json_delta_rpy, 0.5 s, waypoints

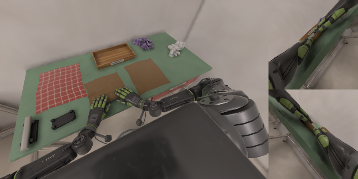R 336 -88 820, 41 23 -88, 76 44 47, 30, tips 56 103 75, 27 144 96, 5 154 102, -18 144 97, -40 123 85. L 334 65 818, 41 -23 -88, -77 44 -47, 30, tips 55 -104 75, 27 -144 96, 4 -153 102, -18 -145 97, -40 -123 85. Base. Head -25 58. Camera 83 -29 1389, 48 -22 -85, -42 -91 0

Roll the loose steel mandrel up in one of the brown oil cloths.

{"right": {"position": {"x": -11.7, "y": 0.4, "z": -0.1}, "rotation": {"roll": -0.3, "pitch": 0.3, "yaw": 0.0}, "thumb": {"thumb_x": -0.3, "thumb_y": 0.1, "thumb_z": 0.1}, "index": {"index_x": -0.7, "index_y": -0.6, "index_z": -0.1}, "middle": {"middle_x": 0.2, "middle_y": -0.5, "middle_z": 0.7}, "ring": {"ring_x": -0.1, "ring_y": 0.0, "ring_z": 0.0}, "little": {"little_x": -0.4, "little_y": 0.5, "little_z": -0.4}}, "left": {"position": {"x": -11.8, "y": 0.2, "z": -0.6}, "rotation": {"roll": 0.2, "pitch": 0.2, "yaw": 0.0}, "grip": 0.30, "thumb": {"thumb_x": -0.4, "thumb_y": -0.2, "thumb_z": 0.0}, "index": {"index_x": -0.2, "index_y": 1.1, "index_z": 1.2}, "ring": {"ring_x": -0.3, "ring_y": 0.6, "ring_z": 0.6}, "little": {"little_x": 0.0, "little_y": -0.1, "little_z": -0.1}}, "base": {"forward": -0.2, "left": -0.2, "turn_left": 0.0}, "head": {"pan": 0.2, "tilt": 0.0}}
